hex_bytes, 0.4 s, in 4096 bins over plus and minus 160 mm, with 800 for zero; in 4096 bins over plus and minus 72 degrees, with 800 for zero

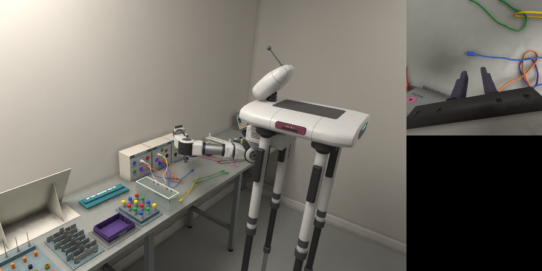R -69 873 1830, 23 97 5, -13 8 -99, 29. Base. Camera 966, 2 35 94, 100 -6 0

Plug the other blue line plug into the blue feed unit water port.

91F7A58558EA8213B6BC0800800800
